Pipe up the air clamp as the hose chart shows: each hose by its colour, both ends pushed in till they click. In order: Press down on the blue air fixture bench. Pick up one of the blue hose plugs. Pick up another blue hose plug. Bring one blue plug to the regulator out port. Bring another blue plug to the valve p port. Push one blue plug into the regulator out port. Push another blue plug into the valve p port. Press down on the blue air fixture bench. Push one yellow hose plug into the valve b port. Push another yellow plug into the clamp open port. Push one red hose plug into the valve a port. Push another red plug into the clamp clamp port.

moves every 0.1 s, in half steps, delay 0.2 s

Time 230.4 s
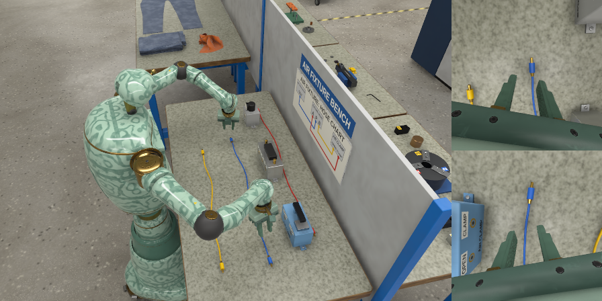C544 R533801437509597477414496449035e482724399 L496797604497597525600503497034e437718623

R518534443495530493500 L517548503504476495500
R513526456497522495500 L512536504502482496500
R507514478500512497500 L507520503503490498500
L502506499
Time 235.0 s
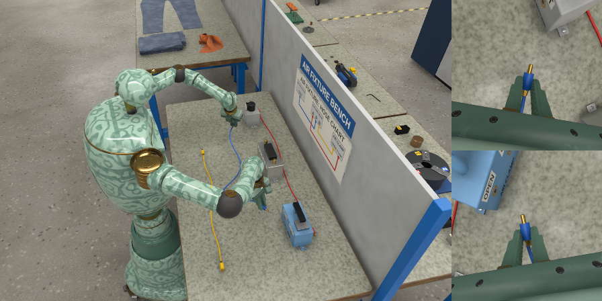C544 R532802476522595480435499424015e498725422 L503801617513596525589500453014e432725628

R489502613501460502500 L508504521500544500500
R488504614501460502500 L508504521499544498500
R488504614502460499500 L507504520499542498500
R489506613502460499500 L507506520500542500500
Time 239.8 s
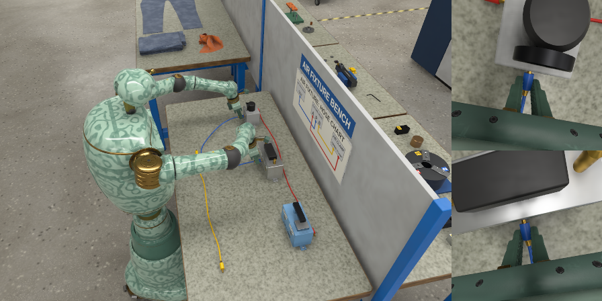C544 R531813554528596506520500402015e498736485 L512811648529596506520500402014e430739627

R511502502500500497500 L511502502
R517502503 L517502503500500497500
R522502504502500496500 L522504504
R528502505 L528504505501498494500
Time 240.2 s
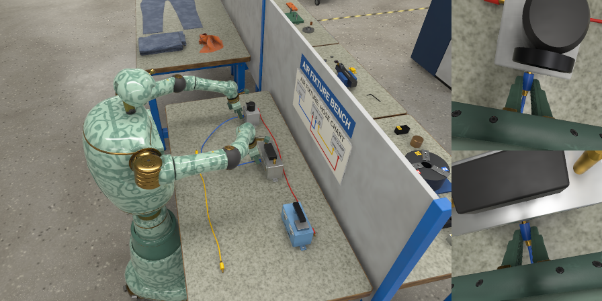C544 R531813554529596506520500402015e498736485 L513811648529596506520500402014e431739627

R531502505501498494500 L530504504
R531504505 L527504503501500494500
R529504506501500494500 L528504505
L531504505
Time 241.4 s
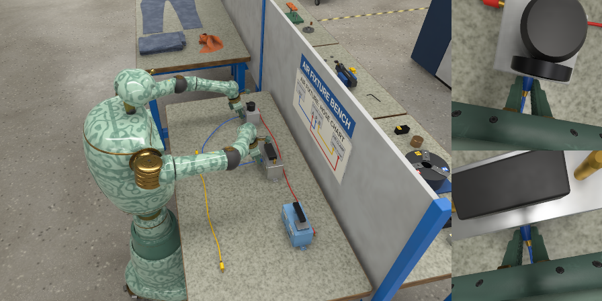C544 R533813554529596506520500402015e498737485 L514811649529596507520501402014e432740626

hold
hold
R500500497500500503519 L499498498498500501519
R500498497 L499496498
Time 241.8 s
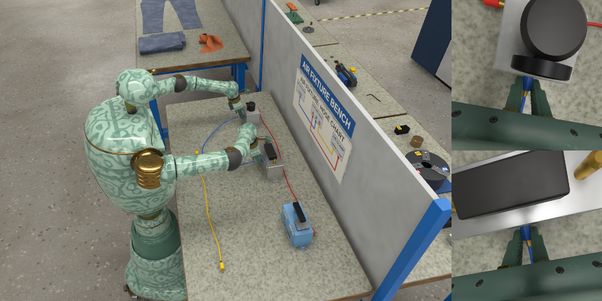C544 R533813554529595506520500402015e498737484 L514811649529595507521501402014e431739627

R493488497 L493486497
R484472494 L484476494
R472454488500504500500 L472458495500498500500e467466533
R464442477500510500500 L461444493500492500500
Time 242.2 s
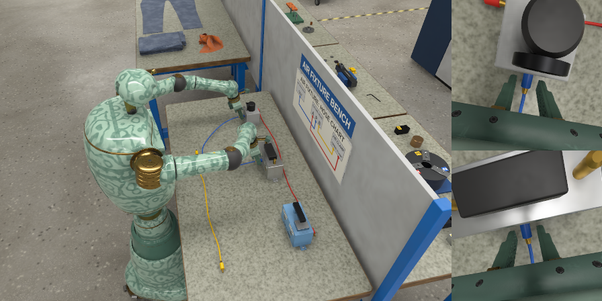C544 R532811554528596506521500402034e498736484 L513810648529596506521500402033e430739628

R453448450500524500500 L437446491498478501500
R445458426500538500500 L416456488498464501500
R445470419498542501500 L411468489498458501500
R451480424498540501500 L419478489498460501500
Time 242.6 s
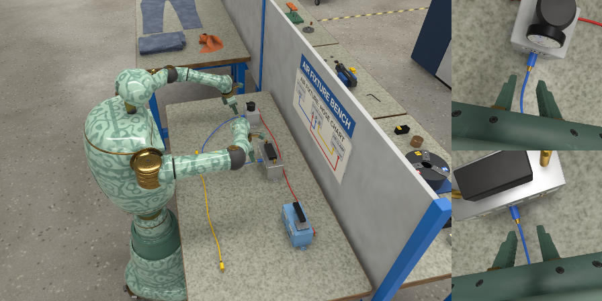C544 R523800546529596503508501400034e502728477 L502799647528595510532500405033e419731636

R461488437498534501500 L434486493500466503500
R470492450498526501500 L449490494500474503500
R482496471498516501500 L470494496500484500500
hold
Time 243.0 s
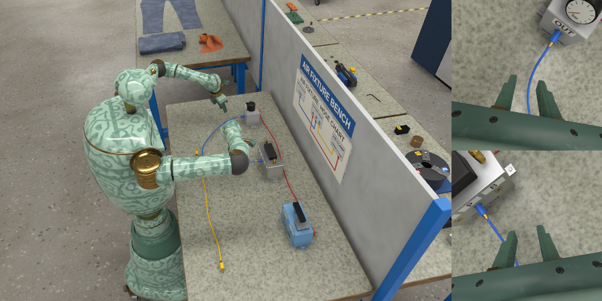C544 R514796532529596495482501402034e505723466 L487795644525595517556500417033e405726642

hold
hold
hold
R499498498
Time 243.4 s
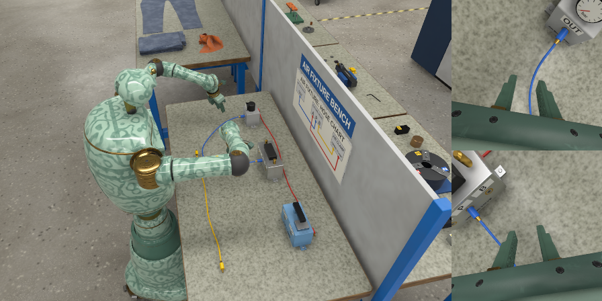C544 R513796529528596493477500403034e505722464 L484795644524595518560500420033e402725643

B500493497
B501481491
B501468485
L505496489501500502500 B501457479
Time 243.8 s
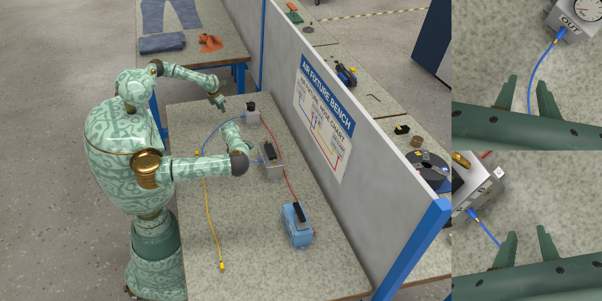C544 R513796527528596492476499403034e505722462 L485795643524595517559500419033e403725642

B501449475
B501445474
B501443473
L498498501 B501445474
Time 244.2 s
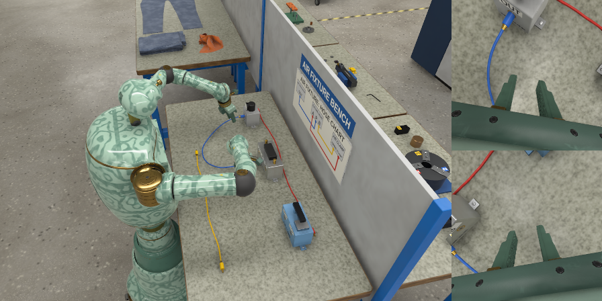C544 R522796501528596491470500405034e509722440 L502795617525596516554500416033e418725625

B500451476
B500459480
B501471486
B501485493
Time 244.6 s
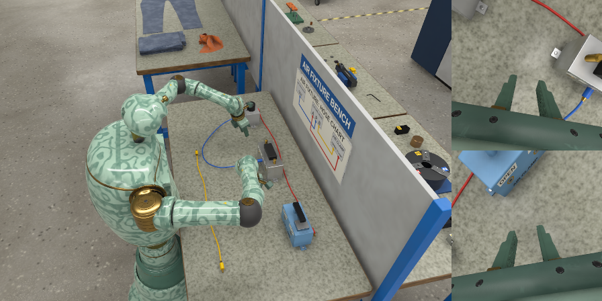C544 R529796470527596489463500407034e512722410 L518795588526596514547501412033e435725602

hold
hold
hold
hold
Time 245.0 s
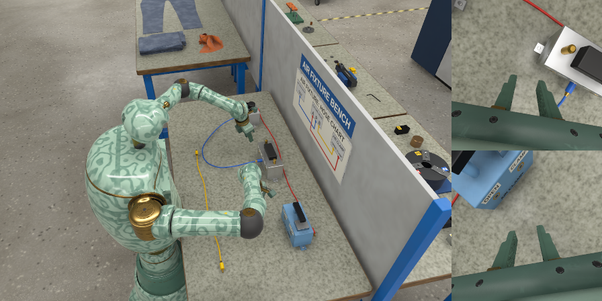C544 R531796463527596489461500408034e512722399 L522795581526596514546500411033e441725593

hold
hold
hold
hold
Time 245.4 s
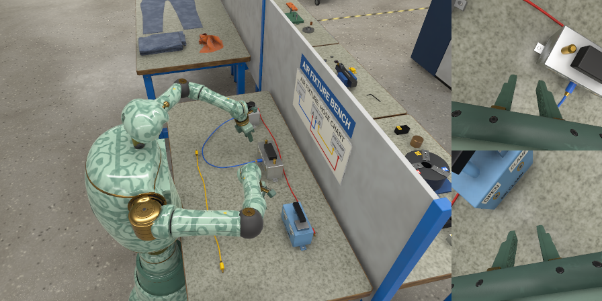C544 R531796463527596489461500408034e512722400 L522795581526596514546500411033e441725593

hold
R485504482500510500500 L473504500500488500500
R466508465500522500500 L445508502500474500500
R451512449500532500500 L421512502500462500500
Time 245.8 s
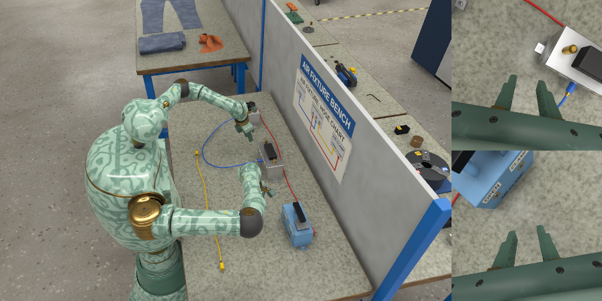C544 R531796463527596488461500408034e512722400 L521795581526596514547500412033e441725593

R444514442500538500500 L408514501500454500500
R441516437500540500500 L404516502500450500500
R439516435500540500500 L402516503501450502500
R438516436500542500500 L402516503500450503500
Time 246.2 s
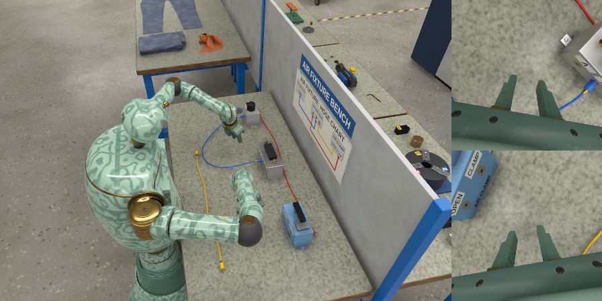C544 R520799452523596482439500420034e512724393 L504798581521595521571500429033e431725597

R438516436500542500500 L401518502498450501500
R438516436498542501500 L401518502500450500500
R441518437498542501500e483530451 L401518502501450502500
R442522438500540500500 L401522502500450503500
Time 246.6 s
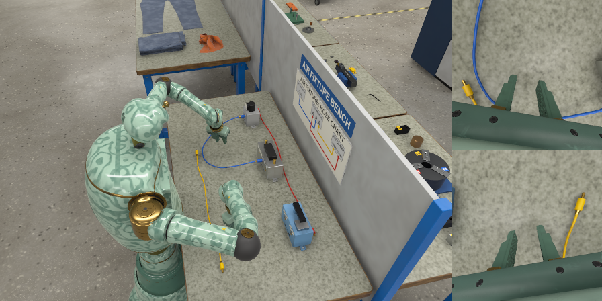C544 R507802438517596477418501442034e510727384 L483801582513596527591499460033e418726600

R441526441500538500500 L402526500498452501500
R445530446498534501500 L410530500500456500500
R455530454498530501500 L424532500501462502500
R465526464500524500500e483516473 L441530500500470503500
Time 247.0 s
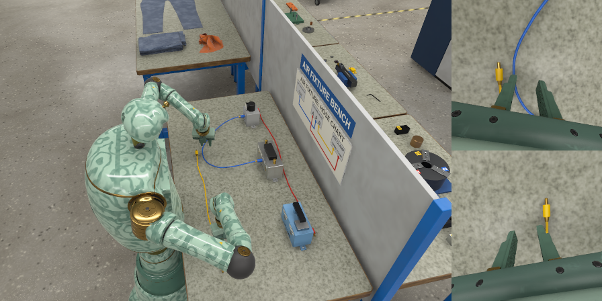C544 R494807425510596473405501469034e505734373 L462806582502596529600499495033e406726600

R473522472500518500500e490504483 L456524500500478503500
R485510486e497498492 L474512498500488500500
R495502496
R500500500
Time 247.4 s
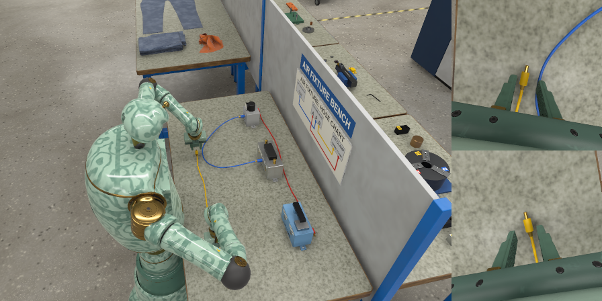C544 R487812418505596471401500485034e502737367 L451812582495596529599500515033e399727600

L500500500
hold
hold
L500500500
hold
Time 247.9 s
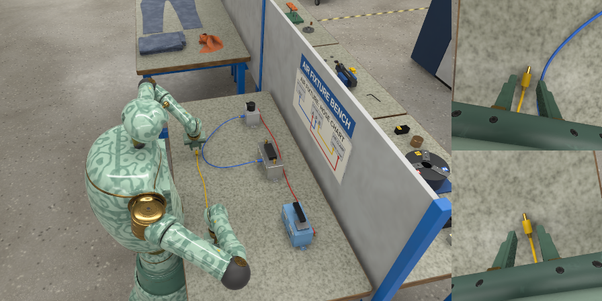C544 R487812418505596471401500484034e502737367 L450812582496596529599500515033e399727600

hold
L499500498
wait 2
R499518498500498500500 L502516496500502500500
R499534496500496500500 L501532492500504500500
R499542496 L501538492500504500500
R499538498501498502500 L500534497
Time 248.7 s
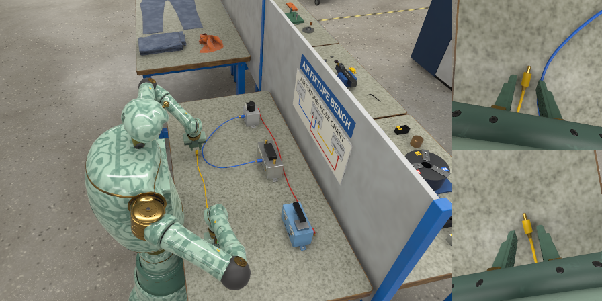C544 R487814418505596471401500484034e502738367 L450814581496596529599500515033e400727600

R499528498 L500526500
R500518500 L500516500
L499506498
hold
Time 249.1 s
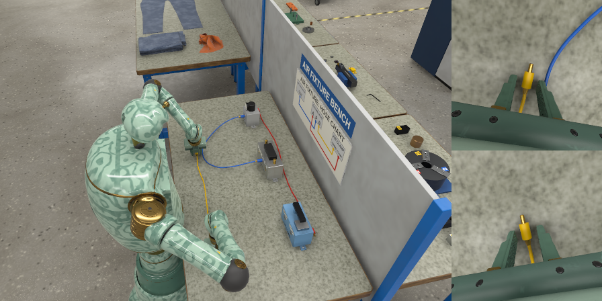C544 R487822417505596471402499482034e501742367 L451821580496596529599500513033e404729600

hold
R500502500502500499467 L500502500498500501467
R500500500
hold
hold
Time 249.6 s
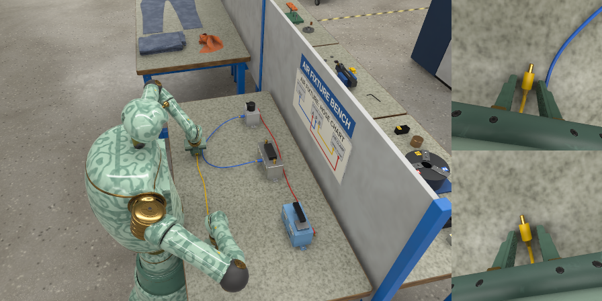C544 R487823417505596471402499482034e501743367 L451822580496596529599500513022e405729600

hold
hold
R498474501 L497476500
R501446502500498500500 L500450497500502500500
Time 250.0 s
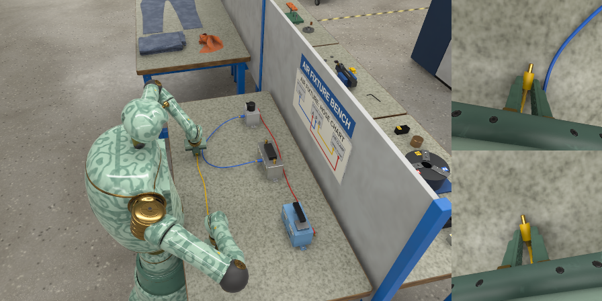C544 R487823417505596472402500482015e500743367 L451822580496596529599500513014e405729600

R514424510499488498500 L515430494500508500500
R530422518497476500500 L534426486501518502500
R550436533498464501500 L559440476501532502500
R563458541498454501500 L580462468500542500500e566496503
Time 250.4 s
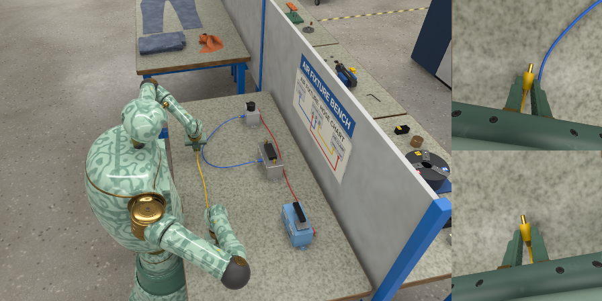C544 R489811418508596472403501476015e502736367 L453811579498596529600500509014e401727600

R568476545498450501500 L588480462500548500500e579498501
R568486545500450500500 L592488460499548498500e583498495
R568494545502450499500 L589496459499548498500
R567498546502448499500 L589498459499550498500
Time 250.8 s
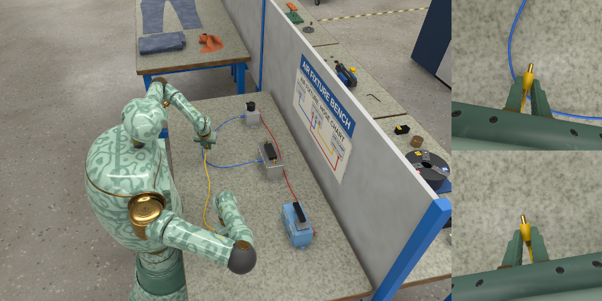C544 R503803427515596475416499445015e506726373 L470804572506596529597501478014e413726600

R567500546502448499500 L586500459499550498500
R566502544502450499500 L586502459499548498500
R567504546502448499500 L586504459499548498500
R567504546500448500500 L588504458499548498500
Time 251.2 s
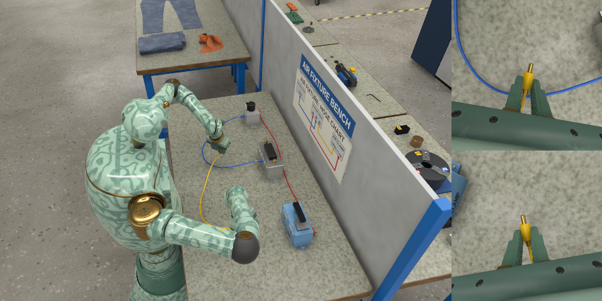C544 R517803437523596483443499418015e508722379 L489804564516596524583500444014e429727597

R565506547500448497500 L588506458499548498500
R564508545502450499500 L586508459499548498500
R559510542500454500500 L578510462499544498500e551508471
R551510537502460499500 L570510468499540498500e544508472
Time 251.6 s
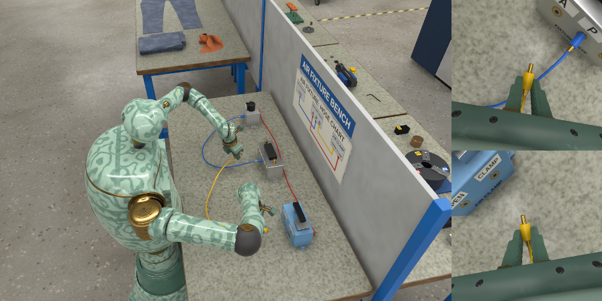C544 R531804447528596493478499402015e510721384 L508805555523596517558501419014e443729592

R541510530502468499500 L556508475500532497500e534508476
R531508522502474499500 L541508478500524497500
R515504511 L521506488499514498500
R505500504500496500500
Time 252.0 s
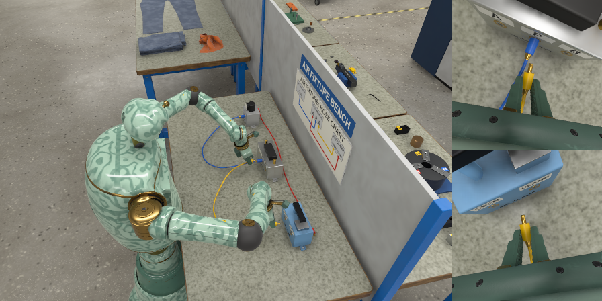C544 R542806455529596501506499400015e511723389 L522807549527596511534501406014e453731586

hold
L498498501
hold
hold
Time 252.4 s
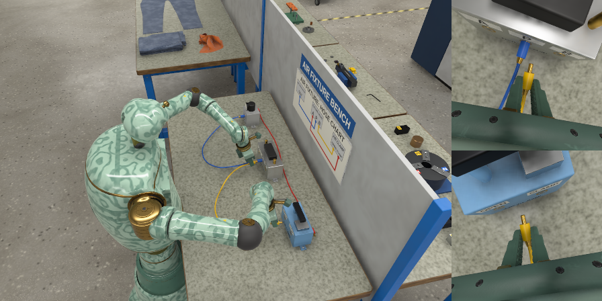C544 R543807456529596502510500400015e511723390 L524808548528596509530500405014e455732584

R493508517500494500500 L506504481500506500500
R488516535502488499500 L509510461500510500500
R489518540502486499500 L512512455500512500500
R491516536500488500500 L511510460500512500500
R498514526500492500500 L512508472500508500500
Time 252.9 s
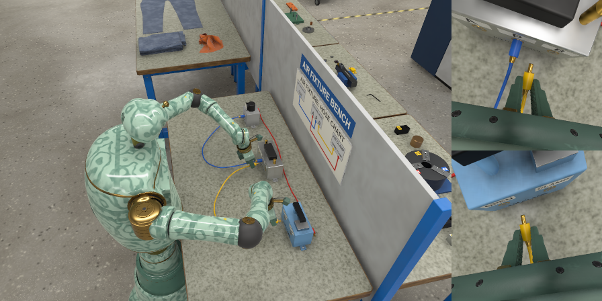C544 R542808459529596504514500401015e512725393 L525809544528596508527500404014e457733582

R504510517 L512508486499504498500
R509504506 L512504496
R508502501 L511502502
R507500500
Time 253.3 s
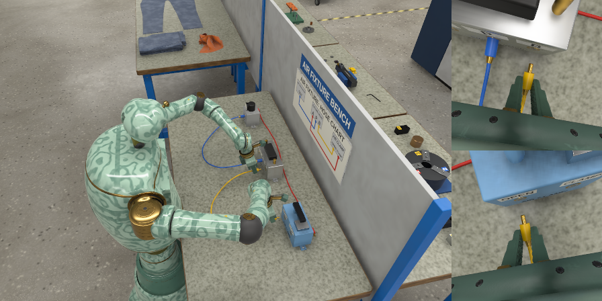C544 R542812465529596506520500402015e512727398 L528811538528596506521500402014e461735579

hold
hold
hold
R506498498 L506496505
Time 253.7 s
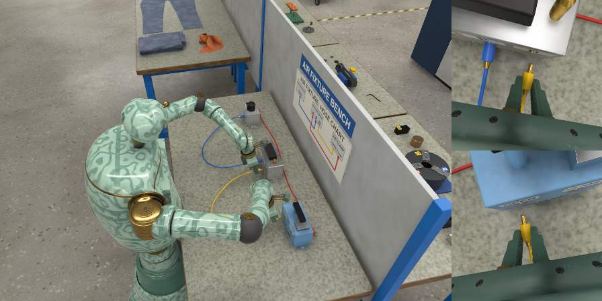C544 R544812465529596506520500402015e512728398 L529812538529596506521500402014e462735578

R513498498 L513494508
R517500500500498500500 L515496507
R516502501 L513500505
R511502502 L512502504
R511502502 L511502502
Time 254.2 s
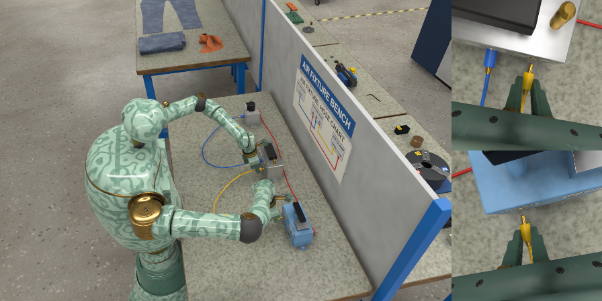C544 R546812465529596506521500402015e512728399 L532811539529596506521500402014e462735578

R513502501 L513502501
R514500502 L515502504502500499500
R512500504500500497500
L510502503
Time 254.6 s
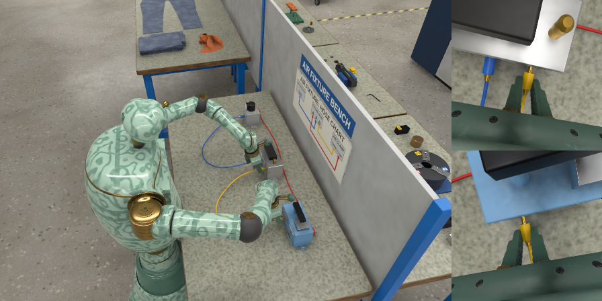C544 R548813466528596506521500402015e512729400 L534811540529596506521500402014e463736576

hold
hold
R512500504 L511500502
R520500503500500497500 L518502504500500497500
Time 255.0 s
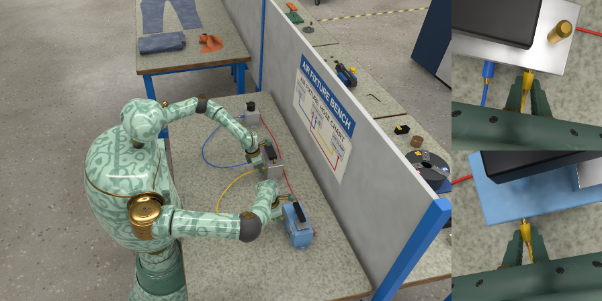C544 R549813466529596506521500402015e512729400 L535811540529596506521500402014e464736576

R521500505502500496500 L523502505
R523500505 L526502506501500494500
R529502506501500494500 L529502506
R531502505 L526502506501500494500
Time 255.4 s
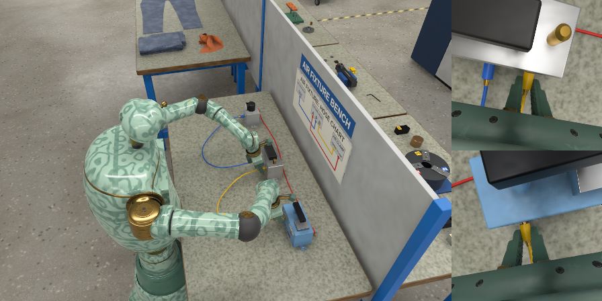C544 R550813466529595506520500402015e512729401 L536811541529596506521500402014e464736575

R526502506 L529502506
hold
R526502506
hold
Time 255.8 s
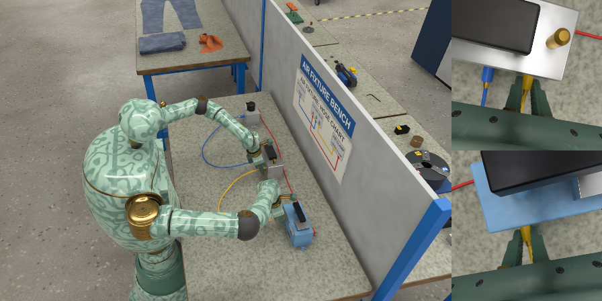C544 R551813466530595506520499402015e512730402 L536812541529596506521500402014e465736574

L530502508501500492500
hold
hold
R515500504502500496500 L518502504500500497500
R506500501502500499500 L508500501
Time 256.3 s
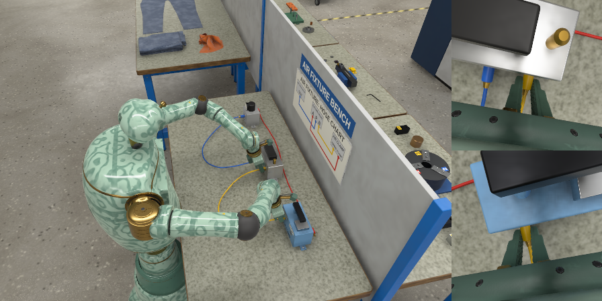C544 R551813466530595506520499402015e512730402 L536812541529595506520500402014e465736574

R497500500e500504490 L500500500500500500500
R494500499501500502500 L497500500
R493500497 L496500498
hold
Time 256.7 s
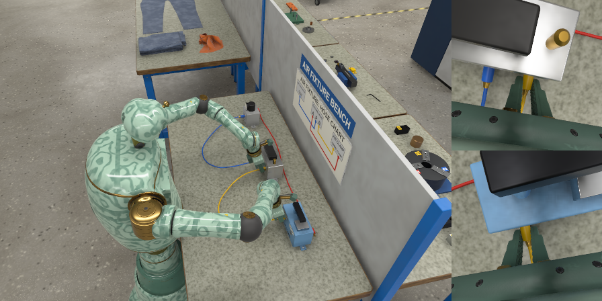C544 R551813466530595506520500402015e512730401 L536811541528596506520500402014e465736575

hold
R496500498498500501519 L498498501500500500520
R498496497 L500496500
R492486499 L496492501
